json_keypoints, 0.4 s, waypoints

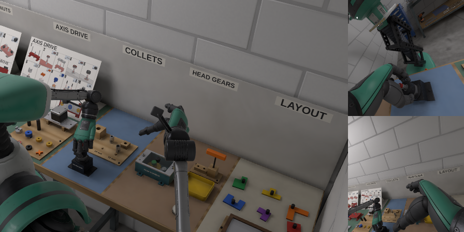R 431 -43 483, -4 85 -52, 94 21 27, 96, tips 15 -12 123, 21 106 124, 4 106 125, -13 107 122, -28 104 102. L 402 362 93, 0 0 -100, 74 68 0, 34, tips 15 -18 125, 25 -65 126, 6 -69 126, -10 -40 66, -22 -39 60. Base. Camera -178 -760 1148, 57 60 -57, 77 -63 10
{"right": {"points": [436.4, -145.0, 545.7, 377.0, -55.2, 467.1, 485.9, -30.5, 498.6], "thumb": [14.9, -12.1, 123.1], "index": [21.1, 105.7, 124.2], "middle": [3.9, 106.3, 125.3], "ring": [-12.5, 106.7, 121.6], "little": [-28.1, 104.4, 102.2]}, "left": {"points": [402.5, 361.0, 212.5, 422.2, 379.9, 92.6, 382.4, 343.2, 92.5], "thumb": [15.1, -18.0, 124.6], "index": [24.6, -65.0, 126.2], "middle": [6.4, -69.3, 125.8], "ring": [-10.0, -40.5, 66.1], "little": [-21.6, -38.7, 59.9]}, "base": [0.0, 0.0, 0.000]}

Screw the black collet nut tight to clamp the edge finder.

{"right": {"points": [436.4, -144.9, 545.7, 377.0, -55.1, 467.1, 485.9, -30.5, 498.5], "thumb": [14.9, -12.0, 123.1]}, "left": {"points": [402.9, 361.3, 212.5, 416.1, 373.2, 92.5, 389.2, 350.5, 92.5], "thumb": [17.0, -44.7, 117.7], "index": [22.2, -52.7, 121.4], "middle": [5.4, -55.9, 120.5], "ring": [-10.0, -40.5, 61.5], "little": [-20.0, -39.1, 55.2]}, "base": [-0.1, 0.0, 0.000]}
